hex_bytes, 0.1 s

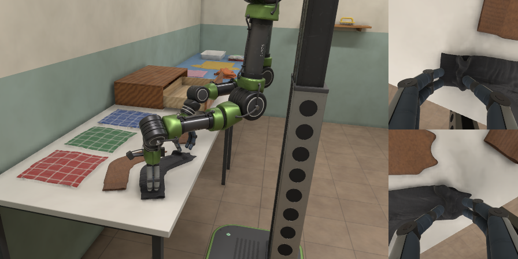R -26 595 1288, 0 100 0, 72 0 69, 34, tips 0 -26 146, 12 25 147, -12 25 147. L -128 596 987, -1 100 -1, -19 1 98, 34, tips 0 26 145, 12 -25 147, -12 -25 147. Base. Camera 642, 1 37 93, 100 -3 0

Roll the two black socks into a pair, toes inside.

8008007AA800800800BB98008008008008008008008008007FE7FE7A9800800800BAE800800800800800800800800800800800800
